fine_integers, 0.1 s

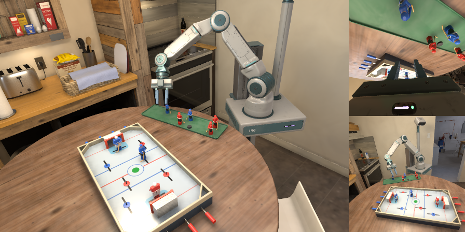R 31 -520 1086, 57 -13 -81, 22 98 -1, 38. Base. Camera 1147 -494 1677, -85 3 -52, 8 99 -8
3068,-52032,108640,2772,24979,-983,3772,0,0,0

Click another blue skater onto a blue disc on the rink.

-2840,-50372,107597,902,24647,-382,3772,-5,-2,2
